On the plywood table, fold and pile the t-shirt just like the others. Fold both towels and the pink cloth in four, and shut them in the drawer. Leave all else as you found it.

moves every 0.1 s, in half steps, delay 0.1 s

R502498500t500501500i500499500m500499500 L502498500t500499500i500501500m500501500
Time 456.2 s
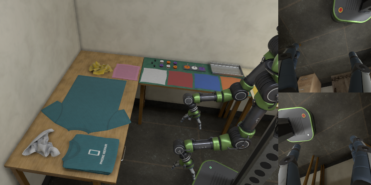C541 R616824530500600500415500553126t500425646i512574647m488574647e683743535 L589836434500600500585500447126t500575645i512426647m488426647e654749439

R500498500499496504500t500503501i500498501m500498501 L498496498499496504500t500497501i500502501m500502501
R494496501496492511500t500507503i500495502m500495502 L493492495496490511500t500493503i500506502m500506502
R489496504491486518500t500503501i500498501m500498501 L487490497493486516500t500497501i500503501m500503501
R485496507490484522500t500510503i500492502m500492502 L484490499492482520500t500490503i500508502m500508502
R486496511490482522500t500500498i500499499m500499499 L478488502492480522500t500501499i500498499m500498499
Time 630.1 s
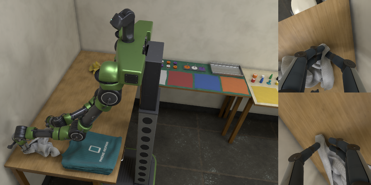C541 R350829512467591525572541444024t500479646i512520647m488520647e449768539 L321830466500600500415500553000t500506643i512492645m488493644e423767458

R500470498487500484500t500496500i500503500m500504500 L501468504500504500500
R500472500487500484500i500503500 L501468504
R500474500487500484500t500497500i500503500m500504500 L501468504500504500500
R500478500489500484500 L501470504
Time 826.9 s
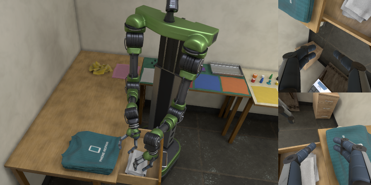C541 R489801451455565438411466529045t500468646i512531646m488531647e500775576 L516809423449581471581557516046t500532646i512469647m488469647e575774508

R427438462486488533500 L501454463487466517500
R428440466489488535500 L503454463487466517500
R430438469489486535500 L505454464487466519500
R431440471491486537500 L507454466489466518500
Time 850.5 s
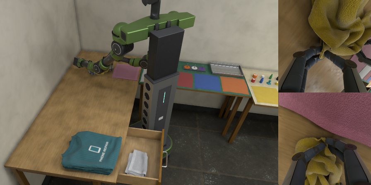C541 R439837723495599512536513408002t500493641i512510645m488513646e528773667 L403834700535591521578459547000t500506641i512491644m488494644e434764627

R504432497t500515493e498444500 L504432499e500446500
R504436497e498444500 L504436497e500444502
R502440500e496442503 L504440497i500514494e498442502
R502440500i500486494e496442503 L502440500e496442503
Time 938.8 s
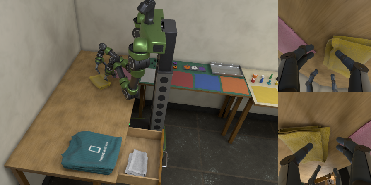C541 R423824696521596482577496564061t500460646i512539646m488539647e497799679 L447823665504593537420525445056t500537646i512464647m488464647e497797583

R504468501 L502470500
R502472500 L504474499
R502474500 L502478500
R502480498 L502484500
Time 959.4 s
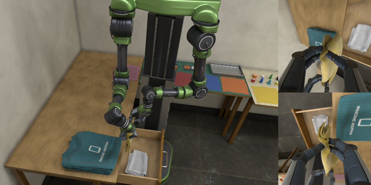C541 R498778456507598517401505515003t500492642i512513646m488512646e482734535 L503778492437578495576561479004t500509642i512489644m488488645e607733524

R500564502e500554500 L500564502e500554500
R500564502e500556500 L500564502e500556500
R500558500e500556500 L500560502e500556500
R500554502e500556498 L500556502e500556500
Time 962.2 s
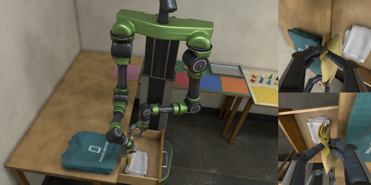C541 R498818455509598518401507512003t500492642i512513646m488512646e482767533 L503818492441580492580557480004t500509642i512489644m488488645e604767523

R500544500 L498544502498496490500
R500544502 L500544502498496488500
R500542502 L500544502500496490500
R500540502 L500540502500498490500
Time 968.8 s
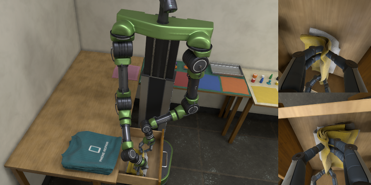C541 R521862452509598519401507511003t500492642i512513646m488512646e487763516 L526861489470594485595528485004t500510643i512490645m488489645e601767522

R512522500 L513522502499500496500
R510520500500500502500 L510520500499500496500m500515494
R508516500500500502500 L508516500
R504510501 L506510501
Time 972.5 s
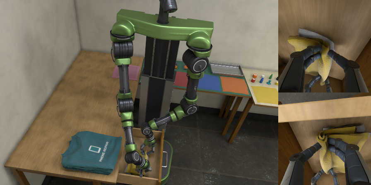C541 R526866452506598519401504511020t500480645i512518646m488518646e490762512 L530866489476596484597522486021t500520646i512482647m488481647e599768521

R506496501t500495500i500507500 L504498501499500496500t500504500i500494500m500492500
R506496501498500502500t500498499i500507500m500504500 L506498501499498496500t500502500m500493500
R506498501t500499499i500507500 L506498501499498496500t500502500i500497500m500497500
R508498500t500497500i500508500m500504500 L506498501499498496500t500504500i500497500m500499500
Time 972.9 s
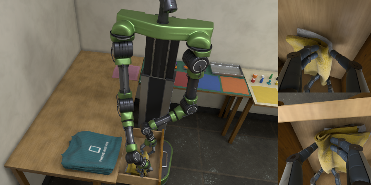C541 R527865452506598519401504511032t500475645i512525646m488523647e490762512 L531866489478596483597520486032t500524646i512476647m488474647e599768521

R508498500i500507500m500504500 L506498501499500496500i500497500m500499500
R508496500 L506496501499500494500
R504488501i500502500 L504488501
R502478502i500497500 L500478500
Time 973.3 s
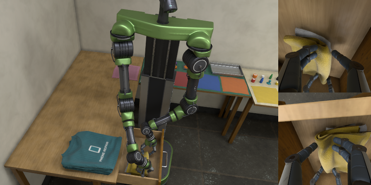C541 R528865451505598518401503511039t500472646i512531646m488527647e491762512 L532865489481597483598517487038t500528646i512473647m488473647e599768521

R498468502 L498468500
R498458502 L498460502500500500500
R495452503i500498500 L496452503501500504500
R495446503 L496448503501500506500
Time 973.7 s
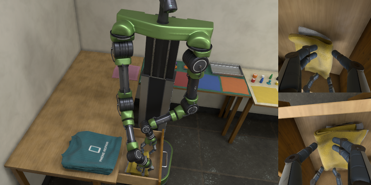C541 R528859452505598518401503511038t500472646i512528646m488527647e489764517 L532859489481597483598517487038t500528646i512473647m488473647e601767522

R493442504 L494442501500502512500
R490438502 L492440502501504516500
R486438503 L490440502502504520500
R486438503502500498500 L486440503502504522500
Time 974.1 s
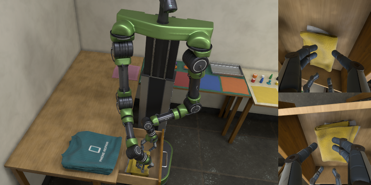C541 R526849452505598518401503511038t500472646i512527646m488527647e488765522 L530850489473595484596525485038t500528646i512473647m488473647e607766524

R482440504 L484440503502504520500
R480442504 L484442503502504520500
R480446502 L482448504502504518500
R480452504 L482454504502502518500
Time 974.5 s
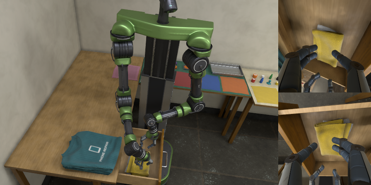C541 R523840452507598519401504511038t500472646i512527646m488527647e486766526 L528841489462592487592536484038t500528646i512473647m488473647e612765526

R482460504 L482460504501502514500
R484466503 L484466503500502512500
R488478502 L490478502
hold
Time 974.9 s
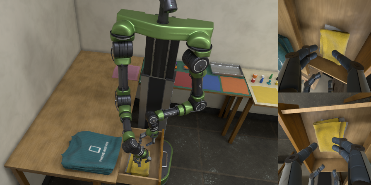C541 R521834452506598519401504511038t500472646i512527646m488527647e485766528 L525835490455589487589542483038t500528646i512473647m488473647e614764527

R498496502
hold
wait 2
R495488495500504500500 L499490494498504500500
R487476488498508500500 L495478485498508498500
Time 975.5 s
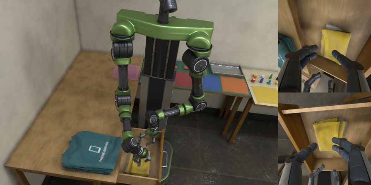C541 R520834452506598519401504511038t500472646i512527646m488527647e485766528 L525834489455588488589543483038t500528646i512473647m488473647e615764527

R480462480498512500500 L493466475498510498500
R476456474498514500500 L489460467497512496500
R471450469500516502500 L488456462497514495500
R469444466500518502500 L487452458497516495500
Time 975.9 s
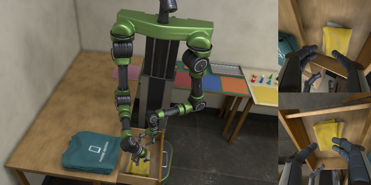C541 R517828449507598518402504517038t500472646i512527646m488527647e485766527 L523829485455589489588542477038t500528646i512473647m488473647e612765528

R464440464501520504500 L484446452497518495500
R460438461499522504500 L483444448497520495500
R455438458499524504500 L480442443497520495500
R450440457501526504500 L480444441496522493500
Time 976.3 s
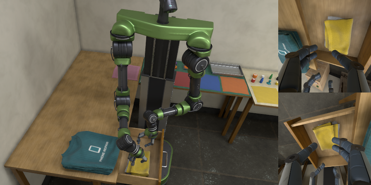C541 R512819443508598517404503528038t500472646i512527646m488527647e484766524 L521821477457590492586539468038t500528646i512473647m488473647e605767527

R448444453501528504500 L477446435496522493500
R443448452501528504500t500499500 L474450434496524493500
R439458451499530504500 L474454430494524493500
R435466450499532504500t500499500i500501500m500501500 L473460426494526493500t500501500i500499500
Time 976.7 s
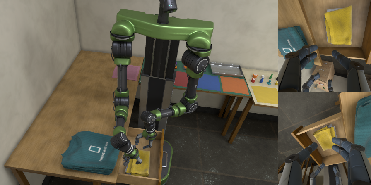C541 R503810435508598516410501543038t500472646i512527646m488527647e482764519 L517812467460592496583535456038t500528646i512473647m488473647e595768523

R433474450499534506500t500499500 L470466424494528491500
R428478449499536506500t500499500m500501500 L470472420494532489500t500502500i500499500m500499500
R424480448499538506500t500499500i500501500 L467476419494536489500i500499500
R422482448499540506500t500498500i500502500m500501500 L465478417494540489500i500498500m500498500
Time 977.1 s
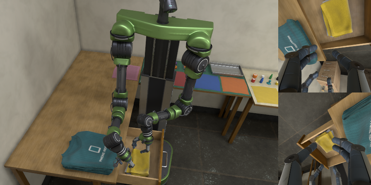C541 R492806426509599514420498559040t500471646i512528646m488528647e479763514 L512807454464593500576529442040t500529646i512472647m488473647e585768515

R420482447499540506500 L465478417494540489500
R418482449499540506500m500502500 L463480416492540489500t500501500m500498500
R416484450499538506500 L463482416491540487500
R414486450499538506500t500499500i500501500 L461484416491540487500t500502500i500499500
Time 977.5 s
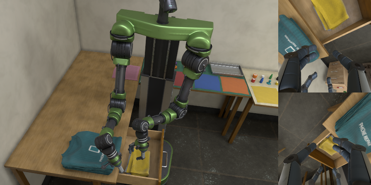C541 R479803418509599513435496576043t500469646i512529646m488529647e476760508 L507804441471595505563523425043t500530646i512471647m488471647e574766505

R415488452499536506500 L459484417494538489500
R413488452499536506500t500498500i500502500m500501500 L459484419494538489500i500498500m500499500
R415488454499536506500t500499500 L459486420494536489500
R416490456499534506500t500499500m500502500 L460488422494536491500t500501500m500498500
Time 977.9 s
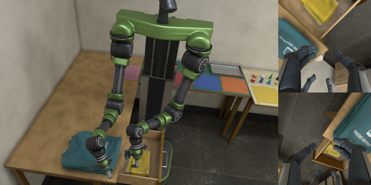C541 R464802409508599511452494588045t500468646i512531646m488530647e471756501 L500802427478597507546517413045t500532646i512470647m488470647e565762495

R418492459499534506500t500499500 L462490424494534491500
R421492461499532504500i500501500 L463490428494532491500t500502500i500499500
R423494464499530504500t500499500 L464492432492530491500
R428494466499526504500t500499500i500501500m500501500 L465494438494528493500i500499500m500499500
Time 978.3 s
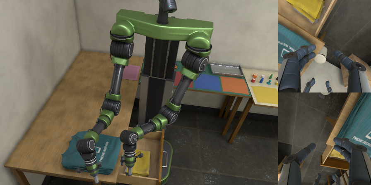C541 R451801402508599510469493595047t500467646i512532646m488532647e466752496 L493801415486599508529512405048t500533646i512469647m488468647e557756486

R432496469499524504500 L468494441495524495500
R439496472499522504500 L471496447495522495500i500499500
R446496476499520504500 L476496452495520495500
R455496481499516504500 L480496461495518495500
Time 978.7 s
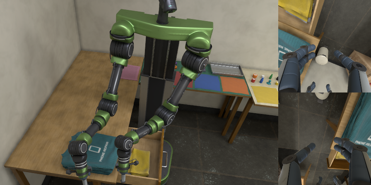C541 R440800397507599508483493598049t500467646i512532646m488532647e462748491 L488800405490599507516509402049t500534646i512468647m488468647e551750479

R471496488498512502500 L487496474
hold
hold
hold
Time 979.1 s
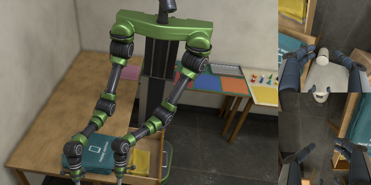C541 R435800394507600507489493599049t500467646i512532646m488532647e461746489 L486800400493600506510507401049t500534646i512468647m488468647e548748477

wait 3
R505498503 L504498501
hold
L504498501
R505498503
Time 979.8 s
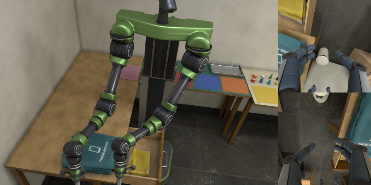C541 R435800395506600507489493599049t500467646i512532646m488532647e461746489 L486800400493600506510507401049t500534646i512468647m488468647e549748477

hold
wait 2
B500500499
B498499494
B496498488
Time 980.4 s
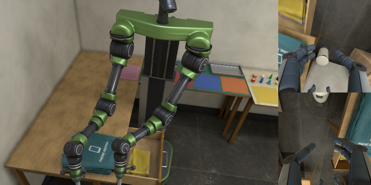C541 R435800395506600507490493599049t500467646i512532646m488532647e460746490 L485800400493600506510507401049t500534646i512468647m488468647e548748477

B494497481
R501496504500500500500 B493496474
B490495468
B488494462
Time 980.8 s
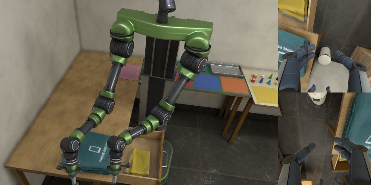C541 R425800405507600507496493600049t500467646i512532646m488532647e456746499 L476800407493600506503507400049t500534646i512468647m488468647e542748480

B487493456
B486492450
B483492445
B481491440
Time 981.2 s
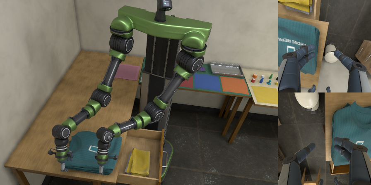C541 R408800424508600506507493600049t500467646i512532646m488532647e450746513 L458800421494600507492507401049t500534646i512468647m488468647e534748485

B480491435
B479490430
B478490426
R502498502 B477489423
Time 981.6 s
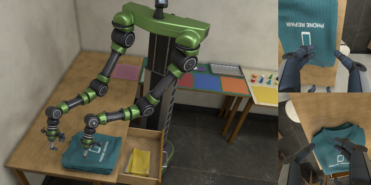C541 R382800466509600505528493596049t500467646i512532646m488532647e441746548 L431800452495600508471507405049t500534646i512468647m488468647e516748500

B476489420
B475488418
B474488416
B473488414
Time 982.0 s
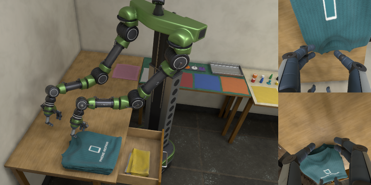C541 R364800517510599502550493586049t500467646i512532646m488532647e441746583 L409800491498600509449507414049t500534646i512468647m488468647e503748519

B473488412
B473488412
B473488412
B473488412
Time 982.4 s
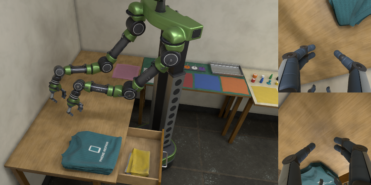C541 R360800575510599500570493571049t500467646i512532646m488532647e451746619 L396800539500600509429507430049t500534646i512468647m488468647e495748542

B474488413
B474488415
B475489417
B475489419
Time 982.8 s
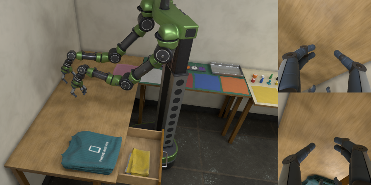C541 R370800632510599497586493551049t500467646i512532646m488532647e469746651 L396800588502600509414507450049t500534646i512468647m488468647e492748566

B476489421
B477489425
B479490429
B480491433
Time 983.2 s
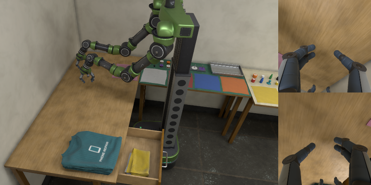C541 R391800679509600495595493530049t500467646i512532646m488532647e491746675 L407800631504600508405507470049t500534646i512468647m488468647e495748587

B481491438
B483491443
B485492448
B486493453
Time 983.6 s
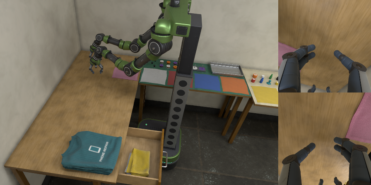C541 R412800709508600494599493515049t500467646i512532646m488532647e507746687 L419800658506600507401507486049t500534646i512468647m488468647e499748599

B488494460
B490495466
B492496472
B493497478
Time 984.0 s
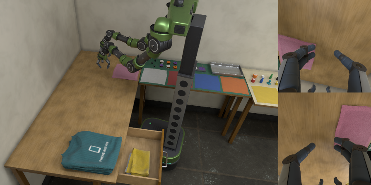C541 R433800731507600493600493502049t500467646i512532646m488532647e525746697 L433800680506600507400506499049t500534646i512468647m488468647e504748611

B495498485
B497499492
hold
hold
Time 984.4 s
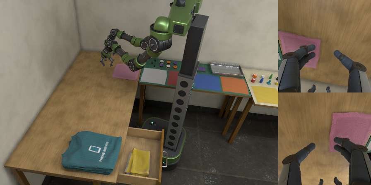C541 R439800737507600493600493498049t500467646i512532646m488532647e529746699 L438800686507600506400506503049t500534646i512468647m488468647e506748613

hold
hold
hold
hold
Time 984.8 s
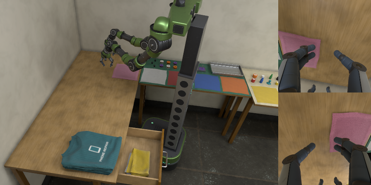C541 R439800736507600493600493498049t500467646i512532646m488532647e529746699 L438800685507600507400507503049t500534646i512468647m488468647e506748613

R502500498 L502502498
R502512498e496510503 L502512498e496510503
R502530498e496528503 L500530498e496528503
R502550498e496544501 L502550498e496544503
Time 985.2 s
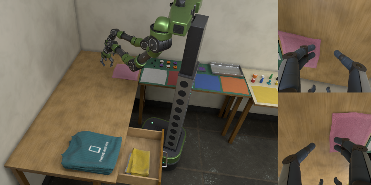C541 R439801737507600493600493498049t500467646i512532646m488532647e529748699 L438801685507600507400506503049t500534646i512468647m488468647e506749613

R502564498e496550501 L502564498e496552503
R502560498e496552501 L502562498e496552501
R502556498e496552501 L502558498e496552501
R502552498e496552501 L502554498e496552503
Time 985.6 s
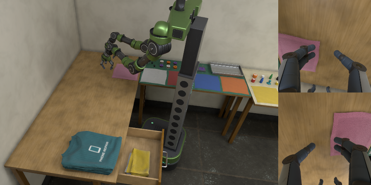C541 R439811737507599493600493498049t500467646i512532646m488532647e529757699 L438811686507600506400507503049t500534646i512468647m488468647e506758613

R502552498e496552501 L501552496e496552503
R502548498e496550501 L501548496e496552503
R500536498e495546503 L502536498e496548503
hold
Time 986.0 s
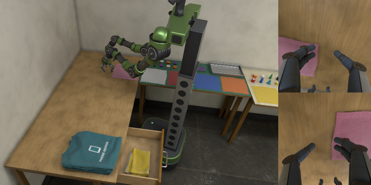C541 R439819736507600493600493498049t500467646i512532646m488532647e529763699 L438819685507600507400507503049t500534646i512468647m488468647e506765613

L502506498
hold
hold
hold
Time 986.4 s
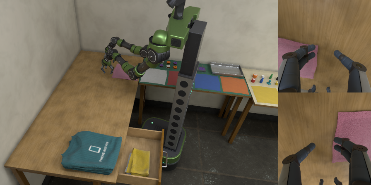C541 R439821737507600493600493498049t500467646i512532646m488532647e529767699 L438821685507600507400507503049t500534646i512468647m488468647e506769613

hold
R511498502 L505500505
R520498508500502500500 L513500512500502500500
R530502516500504502500 L520504518500504502500
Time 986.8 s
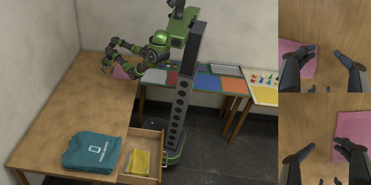C541 R440821737507600493600493498049t500467646i512532646m488532647e530768699 L438821686507600507400507503049t500534646i512468647m488468647e506769614

R537504521502506502500 L523506524498506502500
R540508525502506502500 L526510525498508502500
R542510524502508502500 L528514527
R540516525502508502500 L528518527500508502500
